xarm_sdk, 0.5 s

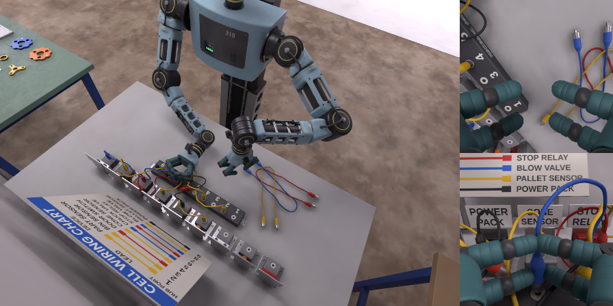R 533 56 80, 100 0 0, 0 -100 0, 0, tips 19 -5 107, 19 6 108, -19 13 110, -19 -10 106. L 397 256 155, 0 0 -100, -86 51 0, 25, tips 19 21 110, 19 -21 109, -19 -21 109, -19 20 109. Base. Camera 807 419 930, -49 -24 -84, -52 85 6
right.set_servo_cartesian([532.6, 56.3, 79.5, 79.5, -90.0, 100.5])
right.set_gripper_position(0)
right.move_thumb(18.6, -5.1, 106.9)
right.move_index(18.6, 5.9, 107.8)
right.move_middle(-18.6, 13.2, 110.2)
right.move_ring(-18.6, -9.8, 105.7)
left.set_servo_cartesian([397.2, 256.4, 155.0, 179.8, 0.0, -120.6])
left.set_gripper_position(192)
left.move_thumb(18.6, 20.9, 109.5)
left.move_index(18.6, -20.5, 108.8)
left.move_middle(-18.6, -20.5, 109.0)
left.move_ring(-18.6, 20.4, 108.9)
base.move(0.0, 0.0, 0.0)

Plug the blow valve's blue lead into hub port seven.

right.set_servo_cartesian([516.2, 53.3, 78.7, 83.8, -89.9, 96.2])
right.move_thumb(18.6, 2.6, 100.5)
right.move_index(18.6, -7.1, 95.3)
right.move_middle(-18.6, -4.0, 95.0)
right.move_ring(-18.6, 2.7, 97.0)
left.set_gripper_position(190)
left.move_thumb(18.6, 21.1, 109.8)
left.move_index(18.6, -19.8, 108.1)
left.move_ring(-18.6, 20.6, 109.0)
base.move(-0.1, 0.1, 0.0)
